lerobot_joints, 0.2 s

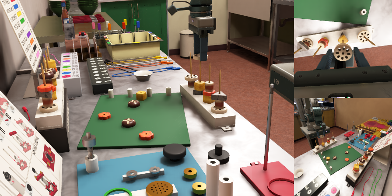R joints -5 12 -16 126 5 43 -17, 433 -60 166, 0 0 -100, 5 -100 0, 53. Torso joints 489. Base. Camera 690 975 422, -7 -93 -35, -99 10 -5
{"j1.pos": -5.1, "j2.pos": 12.3, "j3.pos": -15.6, "j4.pos": 125.9, "j5.pos": 4.8, "j6.pos": 42.5, "j7.pos": -16.8, "grip.pos": 48, "t1.pos": 489.4, "forward.pos": 0.0, "left.pos": 0.0, "turn_left.pos": 0.0}

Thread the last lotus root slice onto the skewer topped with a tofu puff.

{"j1.pos": -5.4, "j2.pos": 10.8, "j3.pos": -15.8, "j4.pos": 125.0, "j5.pos": 4.1, "j6.pos": 44.8, "j7.pos": -16.1, "grip.pos": 48, "t1.pos": 489.4, "forward.pos": 0.0, "left.pos": 0.0, "turn_left.pos": 0.0}
